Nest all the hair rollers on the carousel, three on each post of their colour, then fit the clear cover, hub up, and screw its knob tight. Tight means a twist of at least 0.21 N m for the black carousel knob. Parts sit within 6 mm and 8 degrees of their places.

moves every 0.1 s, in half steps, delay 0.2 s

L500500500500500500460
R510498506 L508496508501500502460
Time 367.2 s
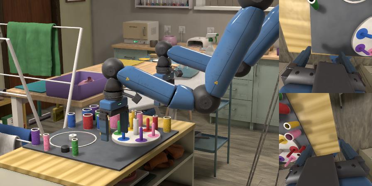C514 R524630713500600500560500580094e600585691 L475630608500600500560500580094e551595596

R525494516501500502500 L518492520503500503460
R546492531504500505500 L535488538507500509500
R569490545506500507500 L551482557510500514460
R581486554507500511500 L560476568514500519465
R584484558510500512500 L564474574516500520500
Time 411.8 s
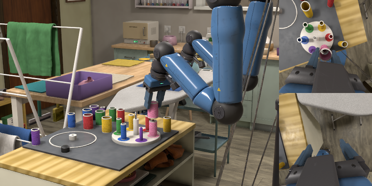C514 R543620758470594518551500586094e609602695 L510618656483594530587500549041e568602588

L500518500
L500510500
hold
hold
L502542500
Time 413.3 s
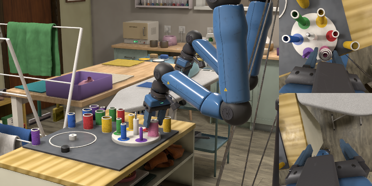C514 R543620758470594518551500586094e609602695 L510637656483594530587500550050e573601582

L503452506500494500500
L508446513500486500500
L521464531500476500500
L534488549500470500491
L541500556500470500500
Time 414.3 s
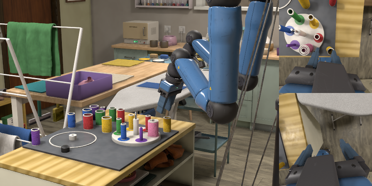C514 R543620758471594518551500586094e609602695 L522628673473594521563501578041e564602590

L507512507500498498500
hold
hold
hold
L500518500
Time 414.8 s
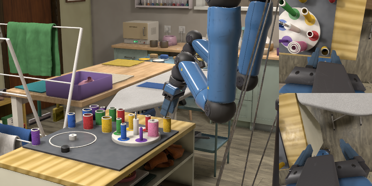C514 R543620758471594518551500586094e609602695 L525631677472594520558500582041e563602593

L500536500
L500538500
L500530500500500500487
L500518500
L500508500
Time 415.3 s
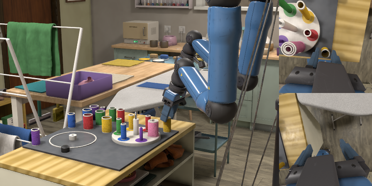C514 R543620758471594518551500586094e609602695 L525638677472594520558500582041e563602591

L500502500
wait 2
L500498500
L500482500
L498460500
L490436500
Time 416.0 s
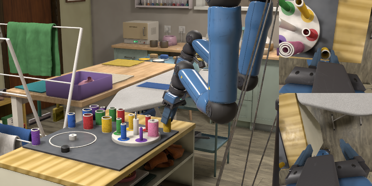C514 R543620758470594518551500586094e609602695 L525640677472594520558500582030e563602590

L476420500
L451424500
L427436499
L409456500
L401476500
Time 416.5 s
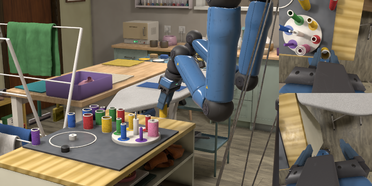C514 R543619758470594518551500586094e609602695 L519623677472594520558500581030e561602598

L404490497
L415498497
L439504500
L464508500
L484506501
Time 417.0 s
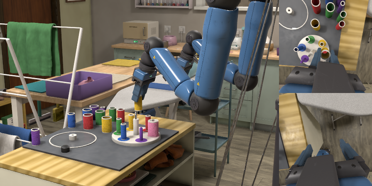C514 R543620758471594518551500586094e609602695 L493616677473594520558500581030e551600609

hold
hold
hold
hold
L500510500
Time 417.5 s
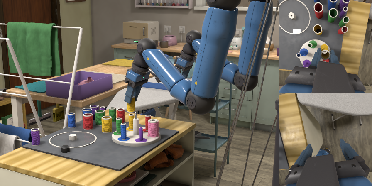C514 R543620758470594518551500586094e609602695 L488618677472594520558500581030e549600610

L500518500
L500520500
L500518500
L500510500
hold
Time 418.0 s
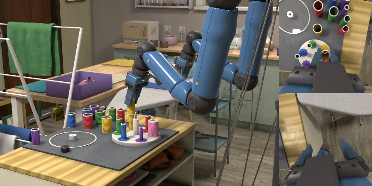C514 R543620758471594518551500586094e609602695 L488621677472594520558500581030e550600609

hold
L500542500
L500578500
L502568498
L502540498500500500510
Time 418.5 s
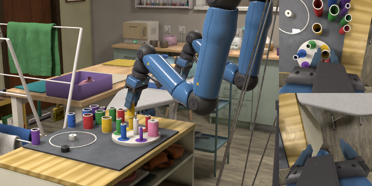C514 R543620758470594518551500586094e609602695 L488626677472594520558500581030e551601607

L500518500
L500504500
hold
hold
hold
